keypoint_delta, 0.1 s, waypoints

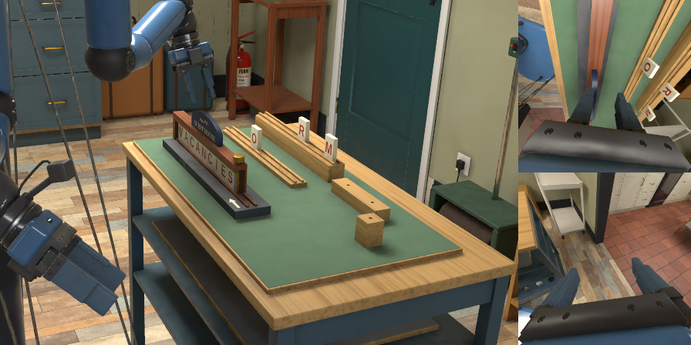R -164 497 818, 81 58 -11, 7 -28 -96, 94. L -117 538 1790, 29 94 -19, 89 -19 42, 40. Base. Camera 720, 2 38 93, 100 -4 0

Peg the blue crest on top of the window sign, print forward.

R501500500 L545494520502500500501501501 B500500500
